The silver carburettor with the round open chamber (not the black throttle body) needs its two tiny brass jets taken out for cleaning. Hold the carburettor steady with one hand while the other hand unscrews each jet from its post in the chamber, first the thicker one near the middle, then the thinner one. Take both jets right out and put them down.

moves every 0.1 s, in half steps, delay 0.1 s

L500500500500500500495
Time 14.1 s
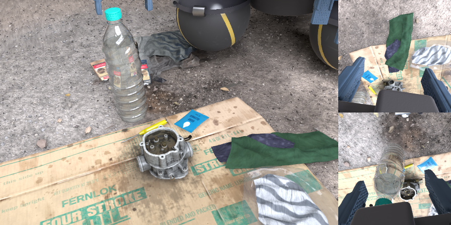C538 R470561416493599487595510528094e515529487 L562564379489599489500489401094e616530446

R504496506500500498500 L494502496500510500500
R511490517500500496500 L486504493498526502500
R522484525500498494500 L475506488496542506500
R534482528499498492500 L467510482495556508500
R547484519 L462512476491566509500
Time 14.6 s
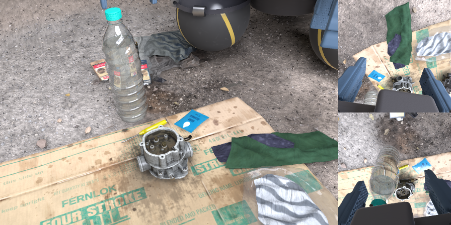C538 R473559420497599487595507529094e517530489 L558565377484598491477487404089e615530444

R562488502 L458514477489572511500
R567496480502498498500 L456514477487574513500
R562504462 L456512475485574513500
R550510445 L458512475481574515500
R538514433 L458512477479572515500
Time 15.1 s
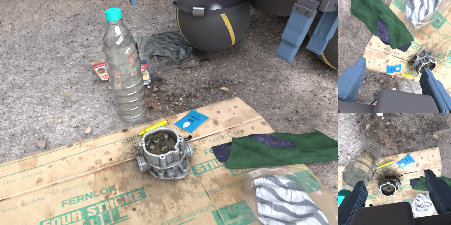C538 R490557416499599487595505530094e519530492 L546569370468595496423472442089e610529438

R523516426 L456512477477570516500
R511518425498498500500 L456512477475570518500
R497520424498498498500 L456512477473570520500
R483520427 L458512477469568520500
R469520432500498496500 L458512475467566520500
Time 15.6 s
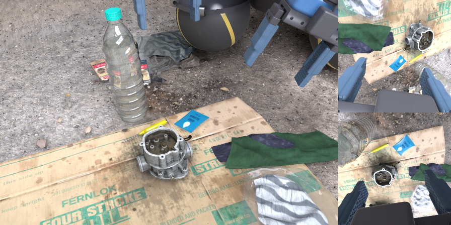C538 R492563394500599487595504530094e515527475 L533573363450587502415451516089e606527430

R460522437500498494500 L458512477465564520500
R462526438498500494500 L458510477463564520500
R470534438498500496500 L458510477459562521500
R484538439498498498500 L458510475457560523500
R496540442 L458512477457560523500
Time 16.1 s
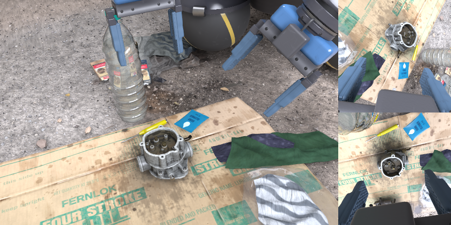C538 R484571378504599487595500531094e509523462 L523576357438578506448453571089e602525423

R505538450 L458510477455556523500
R509536455 L460510477455554523500
R511532459500500500500 L465508480457548521500
R512528465 L469508482461540519500
R510524469498498500500 L475508486467532514500
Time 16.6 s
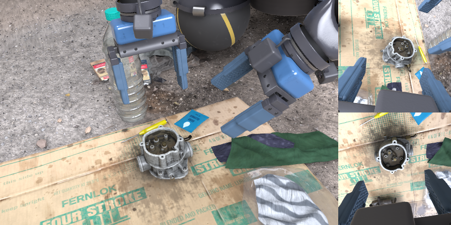C538 R486582364505599487595500532094e507515448 L511580351426566511502486599089e595518410

R506522476 L479504487473526512500
R503512484 L487502493483516509500
R502504494 L496500496
hold
hold
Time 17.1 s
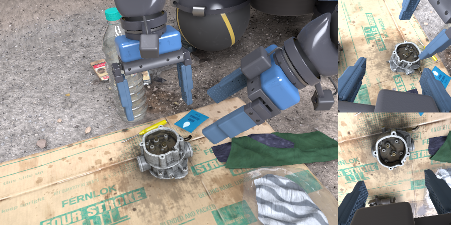C538 R487585361505599487595500533094e506512444 L508580349423563512515500599089e592515406

hold
R500504500 L500506500e500506500
R500518500e500518498 L500520500e500520500
R500536500e500532498 L500534500e500534500
R500544500e500540498 L500544500e498540498
R500544500e500540498 L500544500e498540498
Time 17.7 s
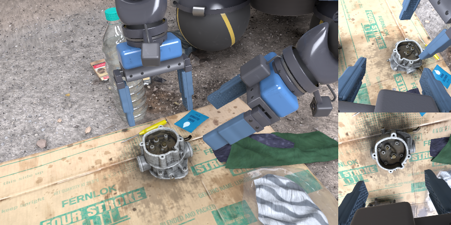C538 R487589361505599487595500533094e506516444 L508585349423563512515500599089e592519406

R500536500e500540500 L500536500e500542502
R500520500e500530500 L498520500e502532504
hold
hold
hold
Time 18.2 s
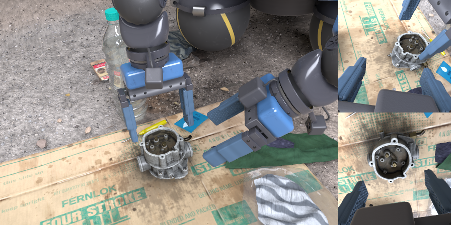C538 R487597361505599487595500533094e506525444 L508593349423563512515500599089e592527406

hold
hold
R502520496
R503540492
R504550494502502500500
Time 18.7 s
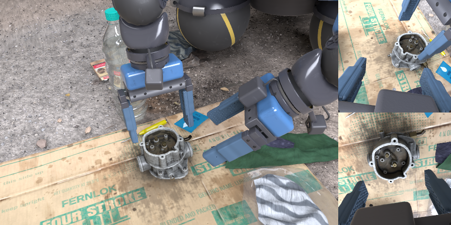C538 R487599360505599486595500533094e506524443 L508593349423563512515500599089e592527406

R504548494
R502542498
R500532500
R500516500
R500504500
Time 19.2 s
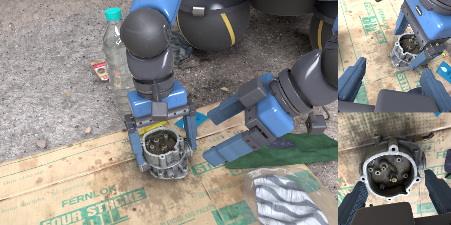C538 R488611359505599488595500532094e504517436 L508593349423563512515500599089e592527406

R500500500
R500500500498500500460
R500500500498500500460
R500500500500500500460
R500498500500500500460
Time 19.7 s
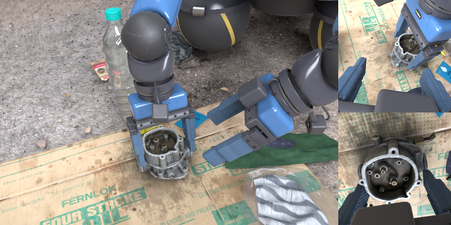C538 R488612359504599487595500532079e505518436 L508593349423563512515500599089e592527406

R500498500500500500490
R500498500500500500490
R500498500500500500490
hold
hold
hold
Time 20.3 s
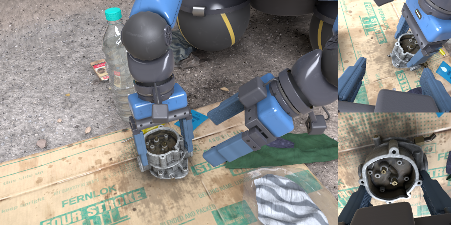C538 R488612359504599487595500532078e505518436 L508593349423563512515500599089e592527406

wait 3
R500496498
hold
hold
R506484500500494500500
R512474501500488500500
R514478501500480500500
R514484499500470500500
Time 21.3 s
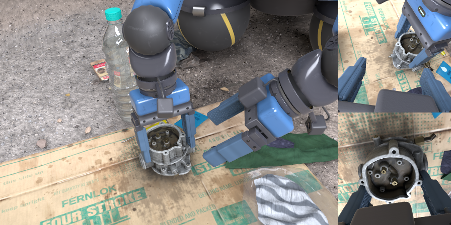C538 R490609359505599487593500538079e506520438 L508593349423563512515500599089e592527406

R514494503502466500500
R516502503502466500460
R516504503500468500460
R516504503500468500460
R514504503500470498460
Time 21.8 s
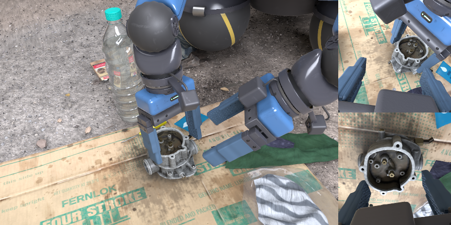C538 R494608360508599489576500564085e507520438 L508593349423563512515500599089e592527406

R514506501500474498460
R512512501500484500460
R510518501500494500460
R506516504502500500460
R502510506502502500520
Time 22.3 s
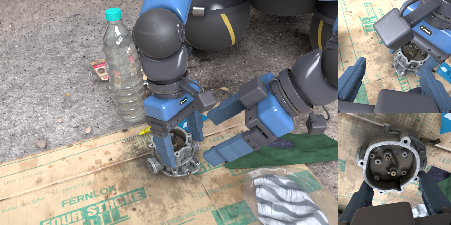C538 R497610359510599491565500576070e507518435 L508593349423563512515500599089e592527406

hold
hold
hold
hold
hold
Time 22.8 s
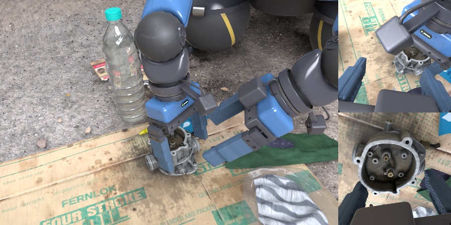C538 R497611360510599491565500576094e507517435 L508593349423563512515500599089e592527406

L502500500
hold
hold
hold
R500476500
R500454500500502500460
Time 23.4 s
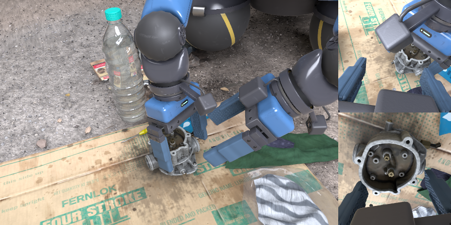C538 R497611360510599491565500576094e507517435 L508593349423563512515500599089e592527406

R500456500502512498460
R498470500504524498460
R498480502506532500500 L496504506
R498484502506534502463 L495508512498500498500
R496484500506534504500 L493510518
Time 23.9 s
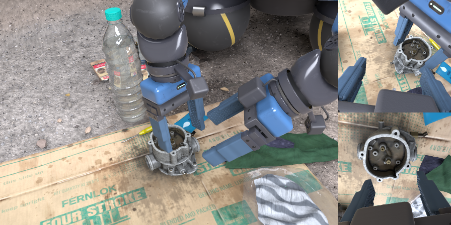C538 R497601360509599492579498562062e508522440 L508593350423563512515500599089e592527406

R496484502508536503500 L491512521500498498500
R498484500506536504500 L489516523
R496486500506534504500 L490520525500498498500
R496486502506534504500 L491520523
R496484500506534504500 L491518521
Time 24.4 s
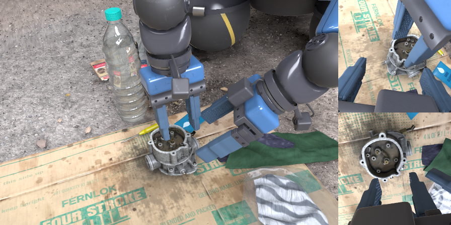C538 R495598360504600496595497532047e509521439 L506598356424565511514500599089e592530410

R498486500504530504500 L491516519
R498488500504526504500 L493514516
R498492502504522502500 L495512512
R498492502502518502500 L497510510
R498494502500510502500 L499506508
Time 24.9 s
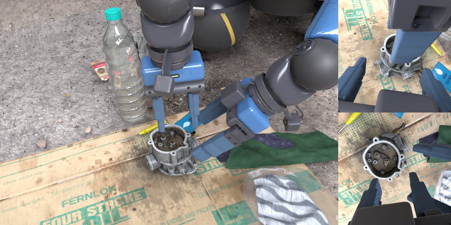C538 R495594361501600500600499507047e510520438 L504602360424565510514500599089e591530412

hold
R500500500 L500500500
hold
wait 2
R498502500500496500540 L511494491
R498506500498490498540 L525490480
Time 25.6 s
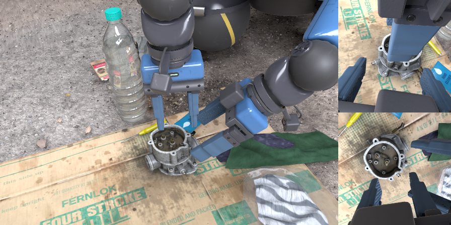C538 R495594361500600500600500504047e510521438 L504603361424565510514500599089e591530413

R498508500496486498540 L532488476
R496510500494482498540 L534488474
R496512500492480499540 L532488476
R496512500492478499528 L525490480
R496512500492476499500 L513494489
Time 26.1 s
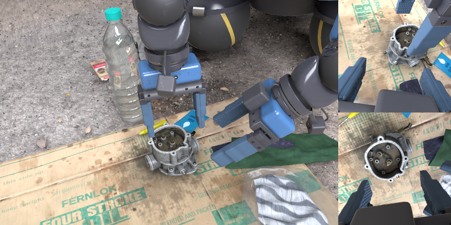C538 R494597361502600494597499522093e509523441 L513599354424565510514500599089e595531411

R496514500492476499500
R496514500492478499500
R496514500492480499500
R498522500494484498500
R498532502498490498500
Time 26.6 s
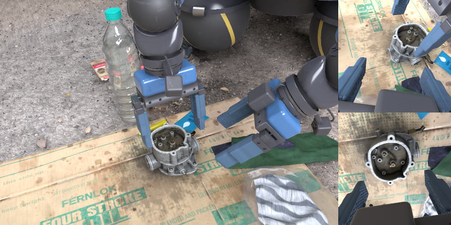C538 R493601361505599488592500540093e508524443 L513599353424565510514500599089e596531411

R498534500
R500534500
R500528500
R500522500
R500512500
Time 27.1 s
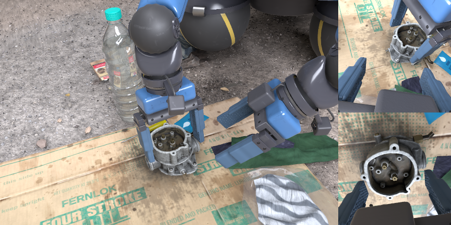C538 R492610361506599488590499543093e507522440 L513599353424565510514500599089e596531411

R500504500
R500502500
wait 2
R500498500500500500460
R500498500500500500460
R500500500500500500460
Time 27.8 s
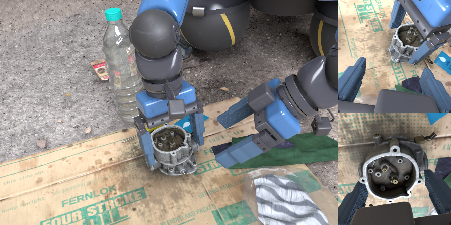C538 R492611361506599488590500543093e507521439 L513599353424565510514500599089e596531411

hold
R500500500500500500460
R500498500498500500490
R500498500498500500490
R500500500500500500490
